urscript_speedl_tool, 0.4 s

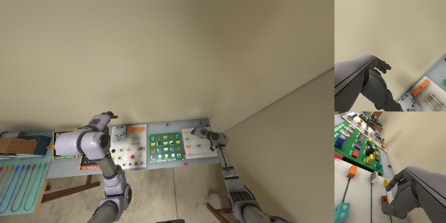R 222 882 225, -12 96 24, -89 -21 40, 18, tips 15 23 124, 22 70 125, 5 44 74, -11 40 66, -27 38 59. L -290 556 178, -7 100 6, -5 5 -100, 96, tips 15 12 123, 26 -105 124, 5 -106 125, -16 -106 122, -40 -102 103. Base. Head -6 64. Camera 930, 0 90 43, 100 0 0

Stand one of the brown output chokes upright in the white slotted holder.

speedl(in_tool([-0.001, -0.003, -0.005, -0.04, 0.30, 0.66]), a=5) # right
rq_move(205) # right
set_thumb([0.000, 0.000, 0.000]) # right
set_index([0.000, 0.000, 0.000]) # right
set_middle([0.000, 0.000, 0.000]) # right
set_ring([0.000, 0.000, 0.000]) # right
set_little([0.000, 0.000, 0.000]) # right
speedl(in_tool([0.000, 0.000, 0.000, 0.00, 0.00, 0.00]), a=5) # left
rq_move(0) # left
set_thumb([0.000, 0.000, 0.000]) # left
set_index([0.000, 0.000, 0.000]) # left
set_middle([0.000, 0.000, 0.000]) # left
set_ring([0.000, 0.000, 0.000]) # left
set_little([0.000, 0.000, 0.000]) # left
set_base([0.000, 0.000, 0.000])
set_head([0.00, 0.00])
